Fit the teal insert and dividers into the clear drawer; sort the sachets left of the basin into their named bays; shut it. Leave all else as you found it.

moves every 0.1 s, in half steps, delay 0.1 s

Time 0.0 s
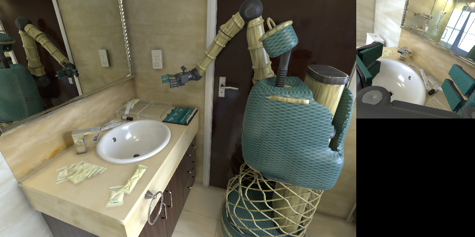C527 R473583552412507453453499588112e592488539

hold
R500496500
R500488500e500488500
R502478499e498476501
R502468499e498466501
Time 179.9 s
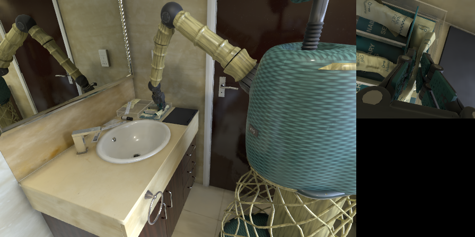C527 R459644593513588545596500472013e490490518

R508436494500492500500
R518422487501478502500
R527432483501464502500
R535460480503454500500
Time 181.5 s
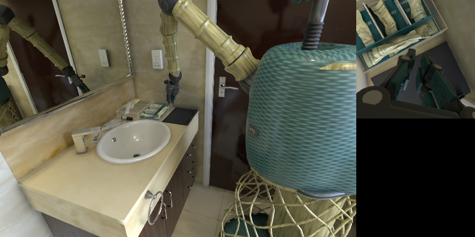C527 R476626583479589540588500548013e491476492

hold
hold
hold
hold
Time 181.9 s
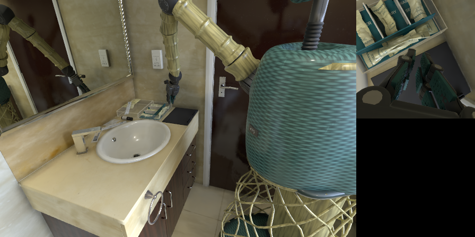C527 R476626583479589540588500548013e492476492

hold
hold
hold
hold
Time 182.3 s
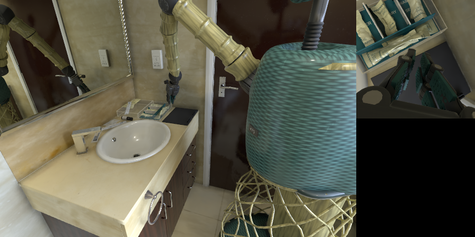C527 R476626583479589540588500548013e492476492

hold
hold
hold
hold
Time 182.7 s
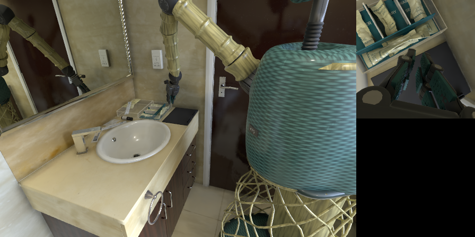C527 R476626583479589540588500548013e492476492

hold
R500528500500500500487
R500558500
R497582500
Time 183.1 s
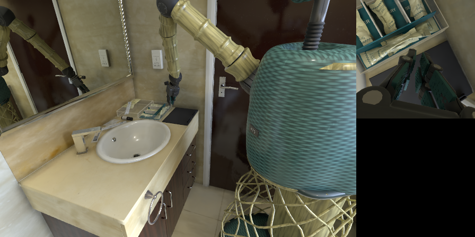C527 R476630583479589540588500548003e489478491

R496588501
R486570505501500502500
R474542509
R461518511
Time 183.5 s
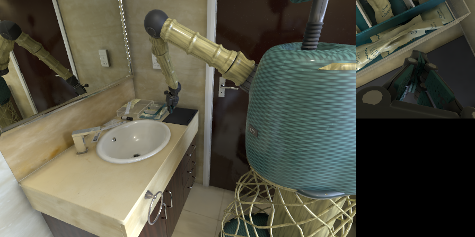C527 R474646584479589540588500548000e474499489

R450504513
R436498517
R426498521e528476553
R422498521
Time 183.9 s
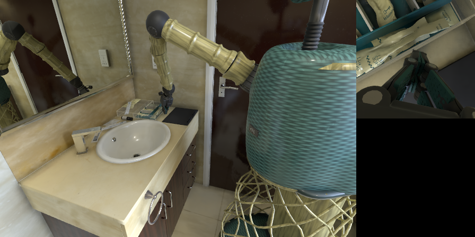C527 R461649588479589540588500548000e475499494

R420498523
R420498523
R425496522
R438496517
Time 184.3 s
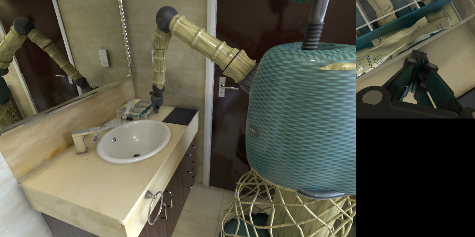C527 R444649593479589540588499547000e485494513

R455496513
R469496508
R476496505
R484496502
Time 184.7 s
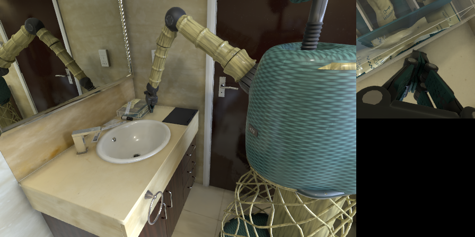C527 R435649596479589540588500547000e494494530

R490498500
R493498500
R493498500
R494498502
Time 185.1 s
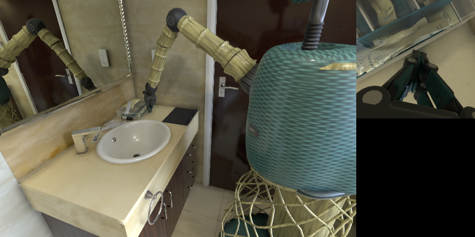C527 R433648596479589540588500547000e496495533

R496498501
R496498501
hold
R497498500
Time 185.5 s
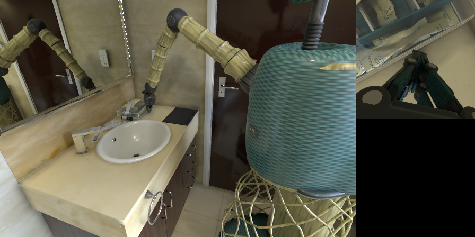C527 R432648597479589540588500547000e496496534

hold
R496498501
R494500502
R494500502
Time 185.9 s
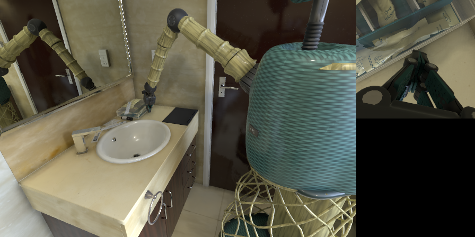C527 R431648597479589540588500547000e497496534

hold
hold
hold
hold
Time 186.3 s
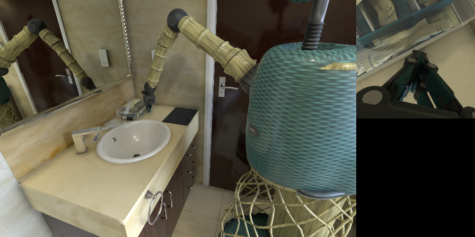C527 R431648597479589540588500547000e497496534

R518492494500498500540
R541478488500498500540
R558452481500500500540
R561426479500500500539
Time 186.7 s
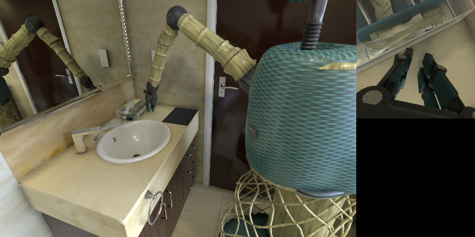C527 R436645596478589539588500548035e496493531

R556412479
R549412482
R535434487
R524458495
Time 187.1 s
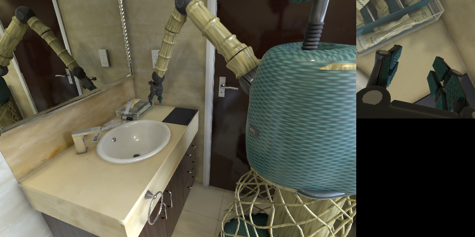C527 R447627591477589540588501548060e508476526

R511484502
hold
R499496496
hold
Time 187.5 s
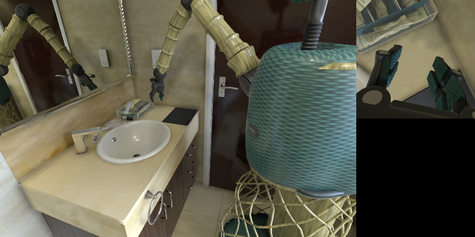C527 R450624592478589539588500548060e515472528

hold
hold
hold
hold
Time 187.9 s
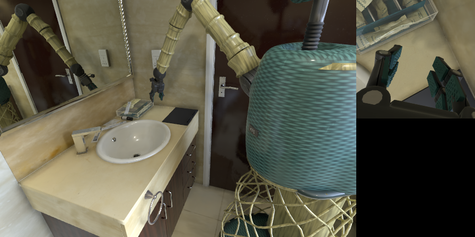C527 R450623591478589539588500548060e516472528

hold
hold
hold
hold
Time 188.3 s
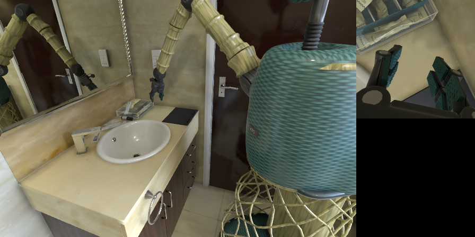C527 R450623591478589539588500548060e516472528

hold
hold
hold
hold
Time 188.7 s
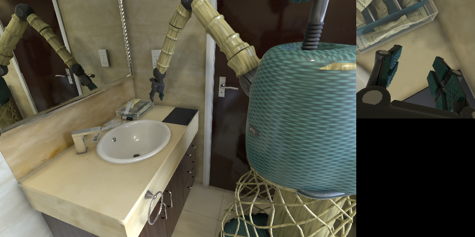C527 R450623591478589539588500548060e516472528

hold
hold
hold
hold
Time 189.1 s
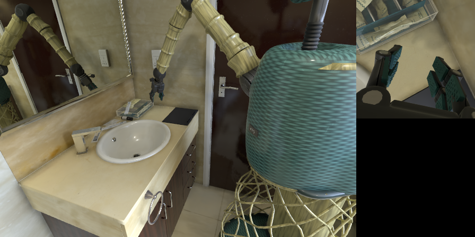C527 R450623591478589539588500548060e516472528

done
